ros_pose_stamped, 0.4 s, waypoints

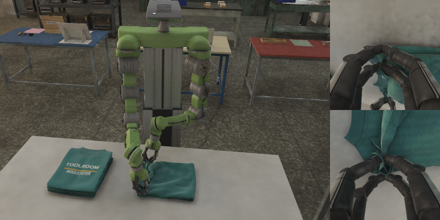R 518 -107 36, 2 17 -99, 12 98 17, 0, tips 18 -10 147, 18 5 147, -18 4 146, -18 -4 147. L 289 -83 38, 22 -23 -95, 17 97 -19, 0, tips 18 1 146, 18 -8 148, -18 -12 147, -18 -1 144. Base. Camera 1562 -18 1160, -86 2 -51, 1 100 1
right_pose: {position: {x: 0.5184, y: -0.1070, z: 0.0365}, orientation: {x: 0.063, y: 0.994, z: 0.086, w: 0.006}}
right_gripper: {position: 0.0000}
right_thumb: {thumb_x: 0.0183, thumb_y: -0.0102, thumb_z: 0.1465}
right_index: {index_x: 0.0184, index_y: 0.0051, index_z: 0.1471}
right_middle: {middle_x: -0.0184, middle_y: 0.0041, middle_z: 0.1461}
right_ring: {ring_x: -0.0184, ring_y: -0.0044, ring_z: 0.1467}
left_pose: {position: {x: 0.2888, y: -0.0832, z: 0.0381}, orientation: {x: 0.075, y: 0.984, z: -0.105, w: 0.121}}
left_gripper: {position: 0.0000}
left_thumb: {thumb_x: 0.0182, thumb_y: 0.0005, thumb_z: 0.1463}
left_index: {index_x: 0.0184, index_y: -0.0080, index_z: 0.1476}
left_middle: {middle_x: -0.0184, middle_y: -0.0118, middle_z: 0.1469}
left_ring: {ring_x: -0.0184, ring_y: -0.0009, ring_z: 0.1438}
base: {forward: 0.0000, left: 0.0000, turn_left: 0.000}

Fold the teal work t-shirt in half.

right_pose: {position: {x: 0.5194, y: -0.1080, z: 0.0343}, orientation: {x: 0.063, y: 0.994, z: 0.087, w: 0.008}}
right_thumb: {thumb_x: 0.0183, thumb_y: 0.0178, thumb_z: 0.1285}
right_index: {index_x: 0.0184, index_y: -0.0334, index_z: 0.1156}
right_middle: {middle_x: -0.0184, middle_y: -0.0323, middle_z: 0.1166}
right_ring: {ring_x: -0.0184, ring_y: 0.0331, ring_z: 0.1162}
left_pose: {position: {x: 0.2882, y: -0.0830, z: 0.0364}, orientation: {x: 0.074, y: 0.984, z: -0.110, w: 0.121}}
left_thumb: {thumb_x: 0.0182, thumb_y: -0.0245, thumb_z: 0.1268}
left_index: {index_x: 0.0184, index_y: 0.0330, index_z: 0.1156}
left_middle: {middle_x: -0.0184, middle_y: 0.0282, middle_z: 0.1179}
left_ring: {ring_x: -0.0184, ring_y: -0.0324, ring_z: 0.1183}
base: {forward: 0.0000, left: -0.0004, turn_left: 0.000}
